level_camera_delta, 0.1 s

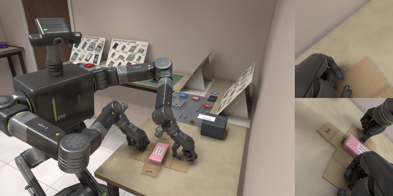R -40 637 796, 4 100 -1, 96 -5 -29, 11, tips 18 28 106, 18 65 107, 6 43 74, -10 40 66, -22 39 60. L 161 635 710, 2 100 -2, -92 3 39, 11, tips 17 -28 106, 17 -66 107, 6 -43 74, -10 -40 66, -21 -39 59. Base. Camera 633, 0 43 90, 100 0 0

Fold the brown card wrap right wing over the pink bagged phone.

R500503499500500501503t500500500i498506504m500500500r500500500l500500500 L506491500500500500501t500500500i500500500m500500500r500500500l500500500 B500500500
